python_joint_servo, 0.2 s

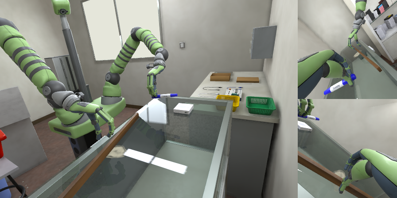R joints 11 -1 -9 133 126 14 -164, 548 -373 67, 33 -1 -94, 93 18 33, 48, tips 15 9 146, 23 72 143, 6 73 143. L joints 1 31 24 100 36 33 -100, 610 -49 118, 18 -33 -93, -5 94 -34, 13, tips 16 -27 146, 23 -55 144, 6 -56 143. Torso joints 447. Camera 990 -716 385, -50 79 -35, 86 49 -12
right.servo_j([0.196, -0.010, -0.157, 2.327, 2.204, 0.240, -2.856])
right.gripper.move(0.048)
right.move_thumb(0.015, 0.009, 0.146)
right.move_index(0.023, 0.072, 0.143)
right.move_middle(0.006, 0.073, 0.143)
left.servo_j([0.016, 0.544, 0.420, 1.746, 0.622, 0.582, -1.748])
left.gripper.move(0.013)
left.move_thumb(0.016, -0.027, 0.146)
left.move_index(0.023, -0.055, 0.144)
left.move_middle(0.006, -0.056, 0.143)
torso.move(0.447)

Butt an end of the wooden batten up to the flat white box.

right.servo_j([0.199, 0.009, -0.160, 2.326, 2.241, 0.257, -2.897])
right.gripper.move(0.039)
right.move_thumb(0.015, 0.014, 0.146)
right.move_index(0.023, 0.068, 0.143)
right.move_middle(0.006, 0.069, 0.143)
left.gripper.move(0.000)
left.move_thumb(0.017, -0.041, 0.146)
left.move_index(0.021, -0.046, 0.140)
left.move_middle(0.006, -0.051, 0.142)
